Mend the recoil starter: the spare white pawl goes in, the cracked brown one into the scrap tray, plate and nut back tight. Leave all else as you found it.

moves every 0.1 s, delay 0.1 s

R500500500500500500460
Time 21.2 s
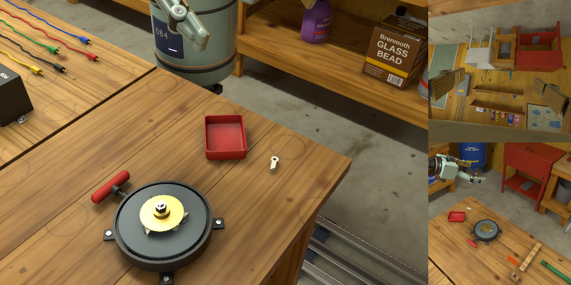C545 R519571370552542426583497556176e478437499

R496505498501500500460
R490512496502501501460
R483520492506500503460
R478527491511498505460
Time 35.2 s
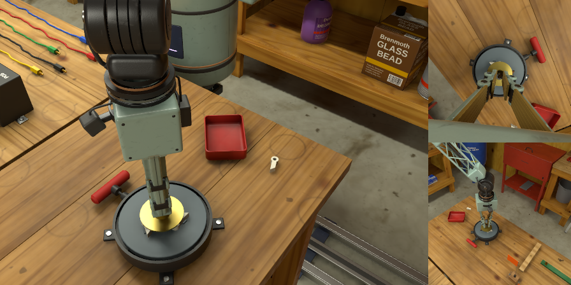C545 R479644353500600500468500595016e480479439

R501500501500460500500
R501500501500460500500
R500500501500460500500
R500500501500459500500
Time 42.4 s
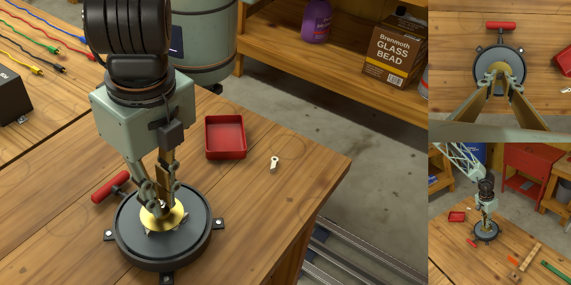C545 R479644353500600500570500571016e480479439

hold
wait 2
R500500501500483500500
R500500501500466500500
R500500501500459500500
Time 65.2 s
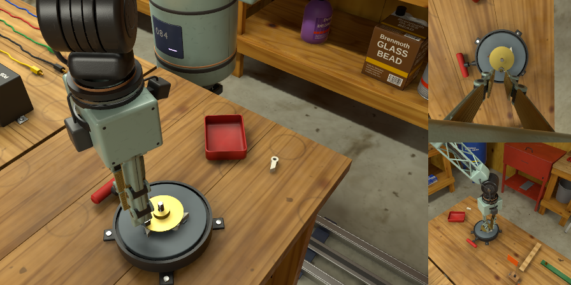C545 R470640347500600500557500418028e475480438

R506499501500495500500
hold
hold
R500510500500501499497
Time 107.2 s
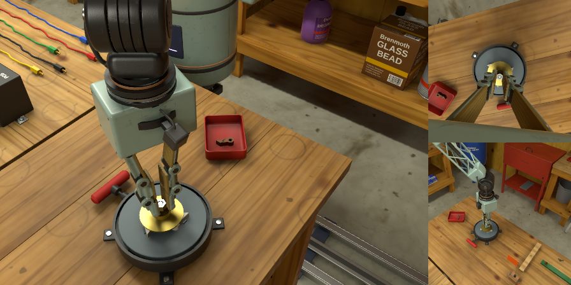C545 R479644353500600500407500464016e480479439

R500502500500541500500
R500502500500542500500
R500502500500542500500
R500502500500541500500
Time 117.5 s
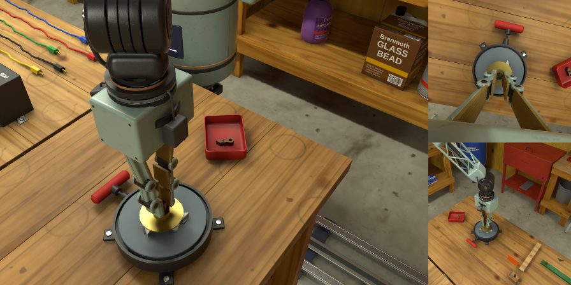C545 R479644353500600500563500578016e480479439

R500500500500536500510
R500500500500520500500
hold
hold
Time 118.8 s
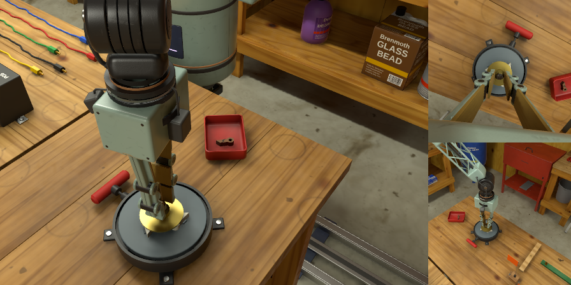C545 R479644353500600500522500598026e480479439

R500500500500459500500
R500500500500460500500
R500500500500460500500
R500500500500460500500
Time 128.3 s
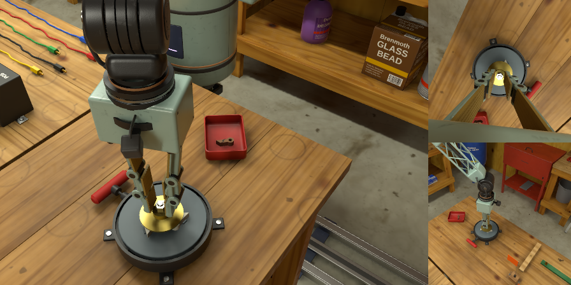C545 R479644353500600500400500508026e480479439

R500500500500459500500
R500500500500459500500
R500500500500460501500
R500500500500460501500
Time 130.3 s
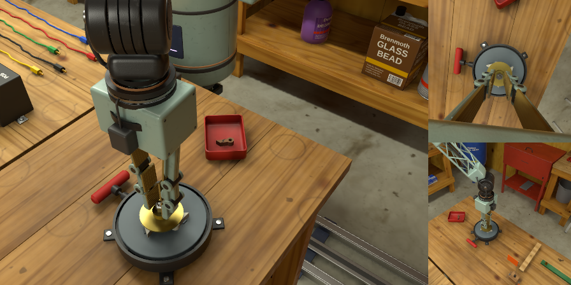C545 R479644353500600500585500447026e480479439

hold
hold
hold
hold
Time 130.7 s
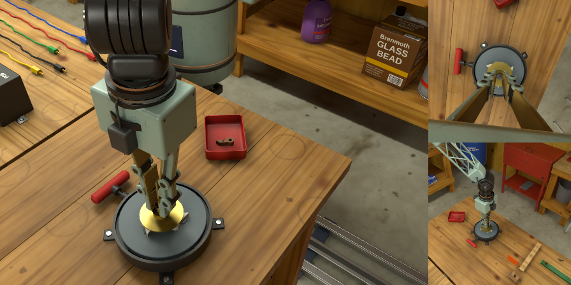C545 R479644353500600500584500446016e480479439

hold
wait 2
R500500500500517500500
R500500500500534500500
R500500500500540500500
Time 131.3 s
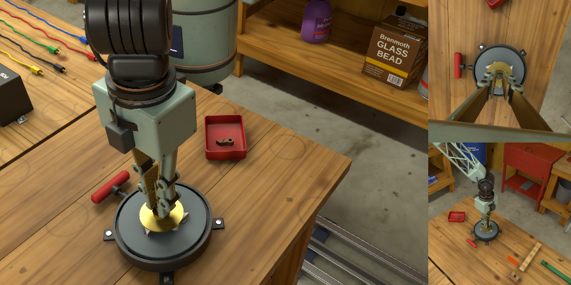C545 R479644353500600500573500432016e480479439

R500500500500540500500
R500500500500541500500
R500500500500541500500
R500500500500540500500
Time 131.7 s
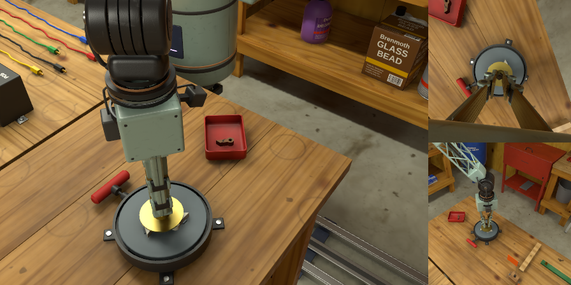C545 R479644353500600500512500401016e480479439

R500500500500540500500
R500500500500541500500
R500500500500541500500
R500500500499540500500
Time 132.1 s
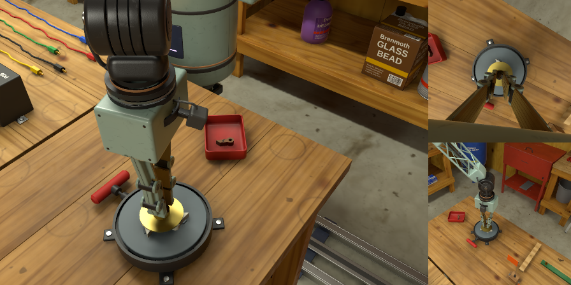C545 R479644353500600500452500412016e480479439

R500500500499540500500
R500500500500540500500
R500500500501541500500
R500500500500541500500
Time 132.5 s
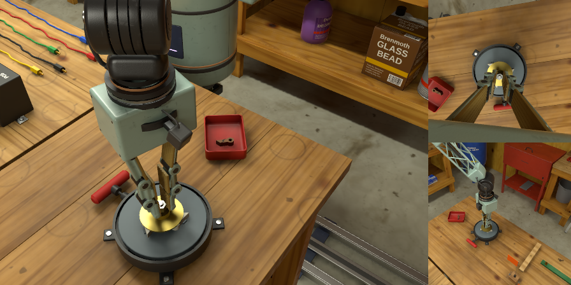C545 R479644353500600500414500449016e480479439

R500500500500540500500
R500500500500540500500
R500500500500541500500
R500500500500541500500
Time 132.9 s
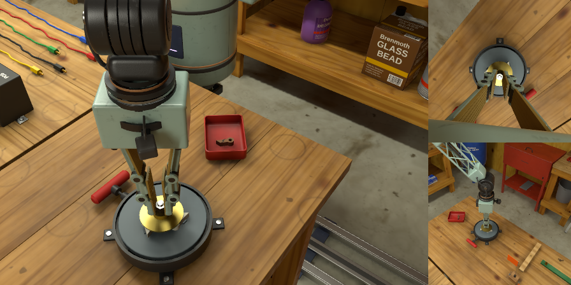C545 R479645353500600500400500508016e480479439

R500500500500540500500
R500500500500540500500
R500500500500541500500
R500500500500540500500
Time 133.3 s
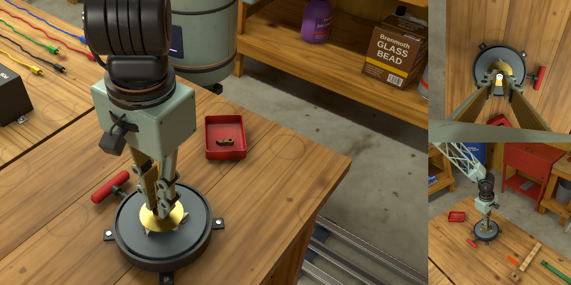C545 R479645353500600500424500565016e480479439

R500500500500540500500
R500500500500541500500
R500500500500541500500
R501500500500540500500
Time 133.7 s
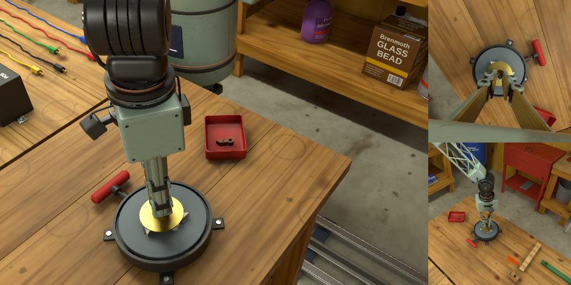C545 R479645353500600500484500599016e480479439

R501500500500540500500
R500500500500540500500
R500500500500540500500
R500500500500541500500
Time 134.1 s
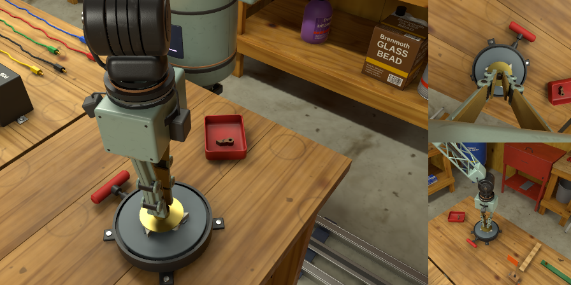C545 R479645353500600500536500593016e480479439

R501500500500541500500
R501500500500540500500
R500500500500535500510
R500500500500520500500
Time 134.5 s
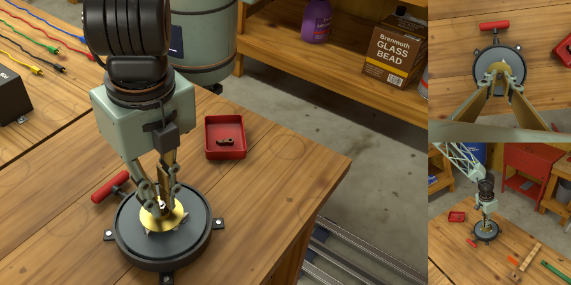C545 R479645353500600500586500551016e480479439

hold
hold
hold
R500500500500500500500
hold
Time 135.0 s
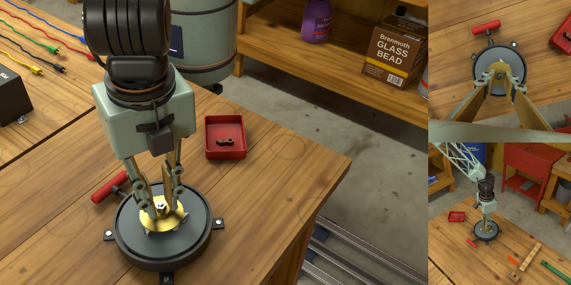C545 R479645353500600500589500546026e480479439

hold
R500500500500483500500
R500500500500466500500
R500500500500460500500
R500500500500460500500
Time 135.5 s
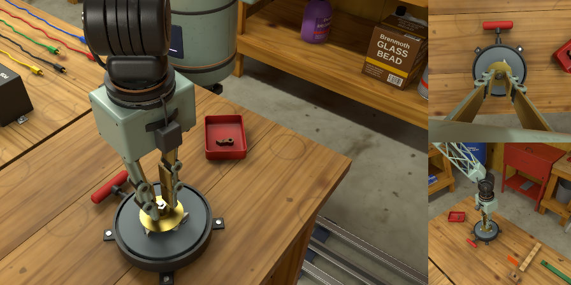C545 R479645353500600500563500577026e480479439

R500500500500460500500
R500500500500460500500
R500500500500460500500
R500500500500461500500
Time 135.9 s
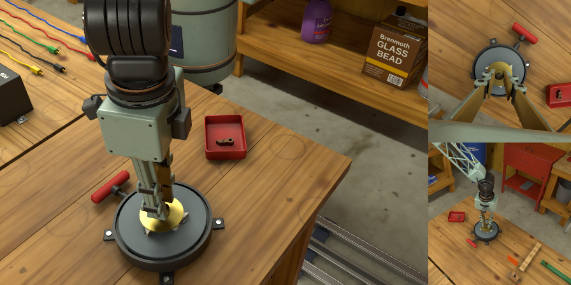C545 R479645353500600500515500599026e480479439

R500500500500461500500
R500500500500460500500
R500500500500460500500
R500500500500460500500
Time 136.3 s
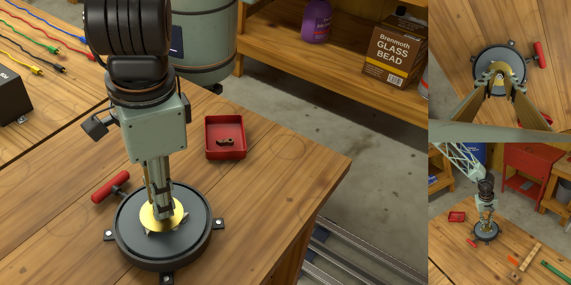C545 R479645353500600500456500590026e480479439

R500500500500460500500
R500500500500461500500
R500500500500461500500
R500500500500460500500
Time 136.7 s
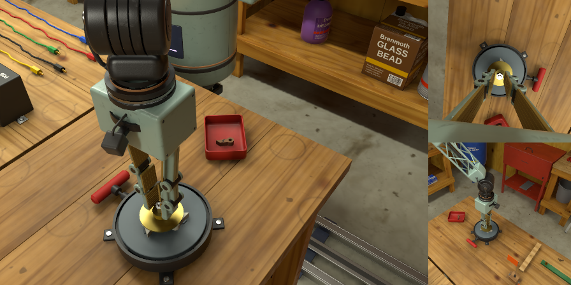C545 R479645353500600500409500542026e480479439

R500500500500460500500
R500500500500460500500
R500500500500461500500
R500500500500461500500
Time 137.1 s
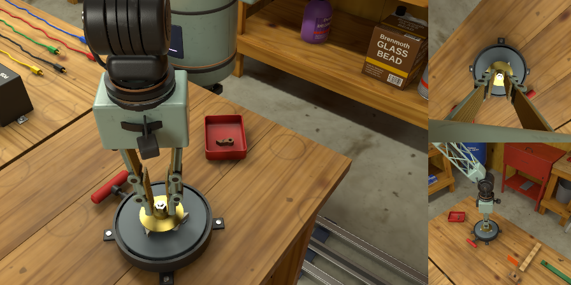C545 R479645353500600500401500489026e480479439

R500500500500460500500
R500500500500460500500
R500500500500460500500
R500500500500460500500
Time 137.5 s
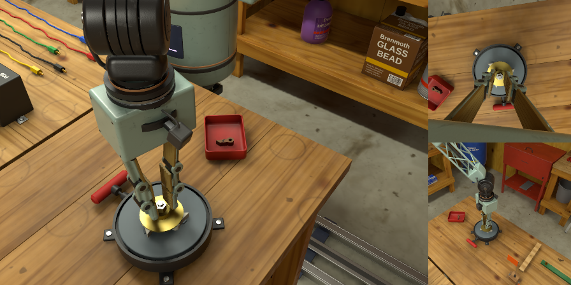C545 R479645353500600500424500434026e480479439

R500500500500461500500
R500500500500461500500
R500500500500460500500
R500500500500469500500
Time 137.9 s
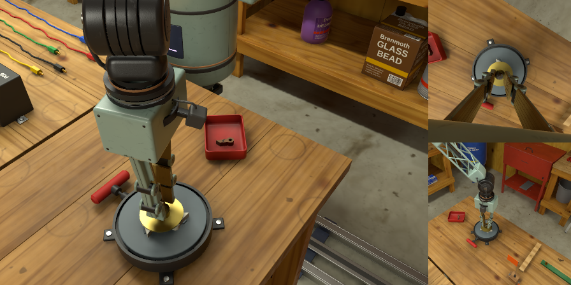C545 R479645353500600500483500401026e480479439

R500500500500486500500
hold
hold
R500500500500500500474
hold
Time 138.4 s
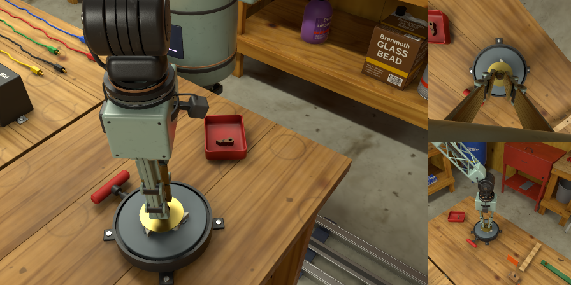C545 R479645353500600500495500400026e480479439

hold
hold
R500500500
hold
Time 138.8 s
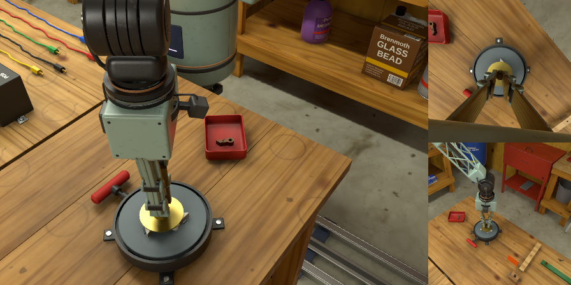C545 R479645353500600500496500400016e480479439

hold
hold
R500500500500517500500
R500500500500534500500
R500500500500540500500
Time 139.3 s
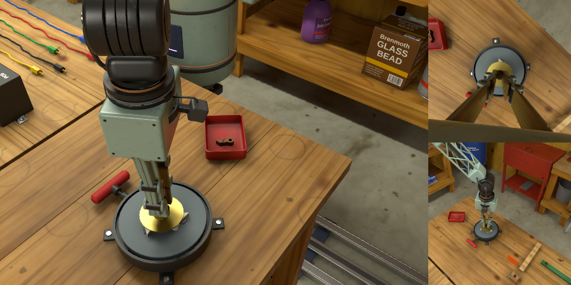C545 R479645353500600500471500404016e480479439

R500500500500540500500
R500500500500540500500
R500500500500540500500
R500500500500540500500
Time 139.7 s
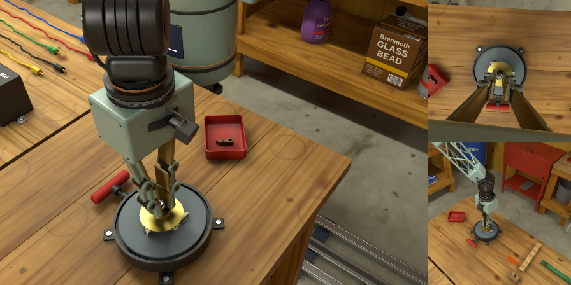C545 R479645353500600500426500433016e480479439

R500500500500540500500
R500500500500540500500
R500500500500540500500
R500500500500540500500
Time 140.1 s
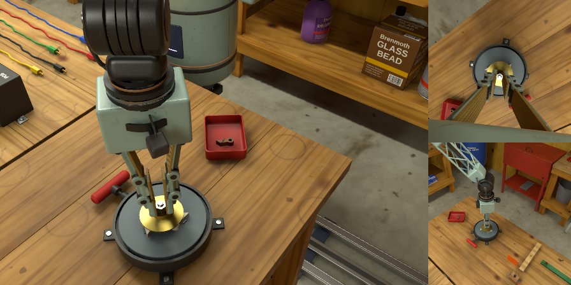C545 R479645353500600500401500488016e480479439

R500500500500540500500
R500500500500540500500
R500500500500540500500
R500500500500540500500
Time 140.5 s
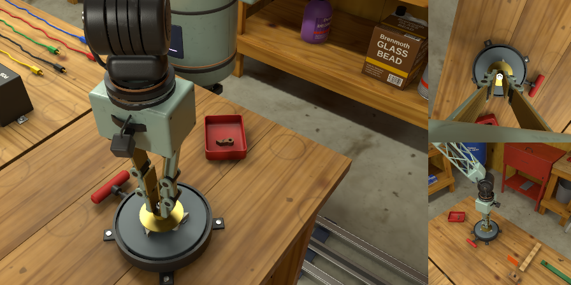C545 R479645353500600500416500554016e480479439

R500500500500540500500
R500500500500540500500
R500500500500539500500
R500500500500539500500
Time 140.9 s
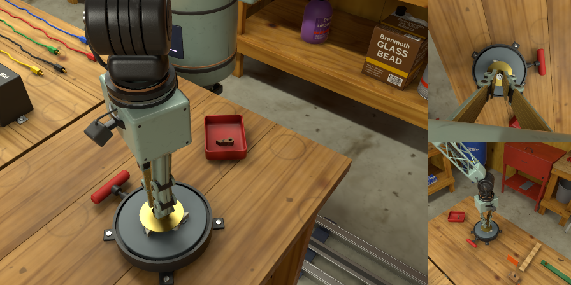C545 R479645353500600500455500589016e480479439

R500500500500540500500
R500500500500540499500
R500500500500540499500
R500500500500540500500
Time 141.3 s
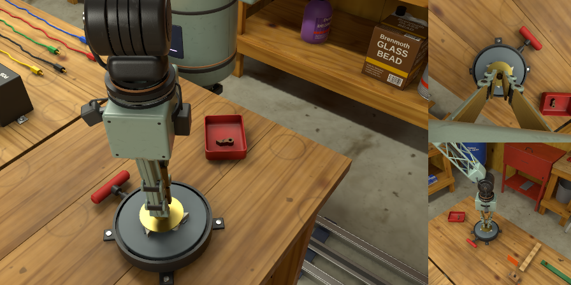C545 R479645353500600500514500599016e480479439

R500500500500540500500
R500500500500535500500
R500500500500528500500
R500500500500523500500
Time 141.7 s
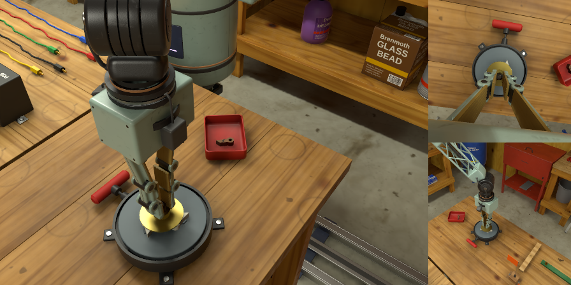C545 R479645353500600500568500574016e480479439

R500500500500522500500
R500500500500523500500
R500500500500523500500
R500500500500517500500
